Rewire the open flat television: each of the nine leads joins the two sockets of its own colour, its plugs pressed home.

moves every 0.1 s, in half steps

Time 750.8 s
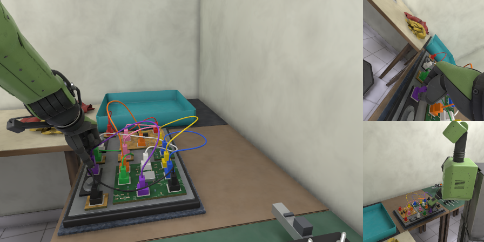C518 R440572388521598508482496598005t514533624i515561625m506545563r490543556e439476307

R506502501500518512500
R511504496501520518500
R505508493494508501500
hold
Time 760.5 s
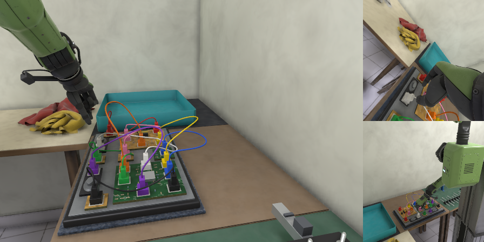C518 R430554420525597506476500597016t515525625i515569625m507544574r490540566e436469333

R509548508502510500500
R508530503500508502500
R506516501500506500500
R502506500
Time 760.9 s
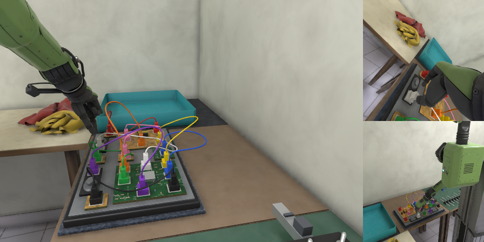C518 R431562422525597506482499598016t515525625i515569625m507544574r490540566e430475335

R500502500
hold
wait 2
R500500500
R502502500500502500500
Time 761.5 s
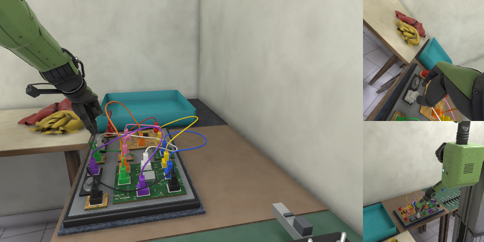C518 R431562422525597505482499598016t515525625i515569625m507544574r490540566e430475335

R506510501
R510518502502502500500
R510520502
R510518502500500498500
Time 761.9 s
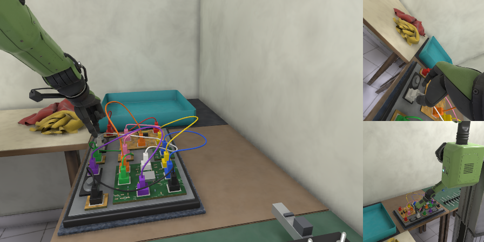C518 R433565422525597506484498599016t515525625i515569625m507544574r490540566e429476336

R506514503
R504508503
R502502500500500500500
R500500500
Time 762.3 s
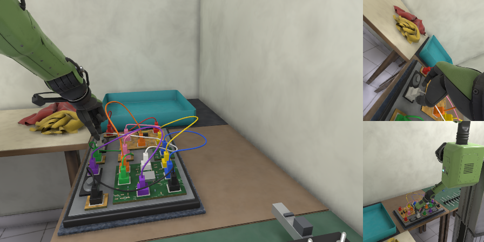C518 R434567422526596506484498599016t515525625i515569625m507544574r490540566e428478337

hold
Rt500507500i500494500
Rt500508500i501491500
Rt501512497i502489497m500500499r500501498
Rt500504500i501496500m499500500r500501500
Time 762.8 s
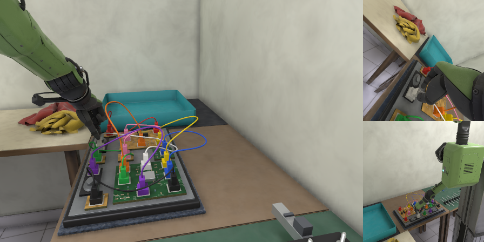C518 R434567422526596506484498599007t515531625i515562626m507544574r490540566e428478337

Rt500503500i500497500
Rt499500501i499500501m500500501r500500501
Rt500502499i500498499
Rt501516494i502485494m500500498r500500498
